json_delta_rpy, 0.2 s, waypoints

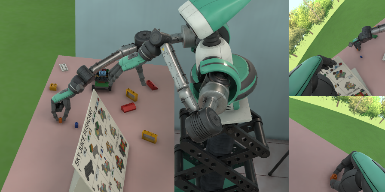R 697 145 23, -3 24 -97, 99 12 0, 4, tips 15 33 124, 16 59 125, 7 44 67, -10 41 60, -21 40 54. L 416 269 322, 0 0 -100, -100 0 0, 96, tips 15 12 123, 21 -106 124, 4 -106 125, -12 -107 122, -28 -104 102. Base. Camera 349 1708 1251, 0 -82 -57, -100 -6 8

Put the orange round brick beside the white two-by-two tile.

{"right": {"position": {"x": -8.9, "y": -20.5, "z": 30.0}, "rotation": {"roll": -0.4, "pitch": -0.3, "yaw": -0.6}, "grip": 0.00, "thumb": {"thumb_x": 1.0, "thumb_y": 6.6, "thumb_z": -2.3}, "index": {"index_x": 0.9, "index_y": -6.6, "index_z": -1.9}, "middle": {"middle_x": -0.1, "middle_y": -0.1, "middle_z": -1.1}, "ring": {"ring_x": -0.1, "ring_y": 0.6, "ring_z": -0.5}, "little": {"little_x": 0.4, "little_y": -0.2, "little_z": 0.1}}, "left": {"position": {"x": -0.4, "y": -0.1, "z": 0.2}}, "base": {"forward": -0.1, "left": -0.8, "turn_left": 0.0}}
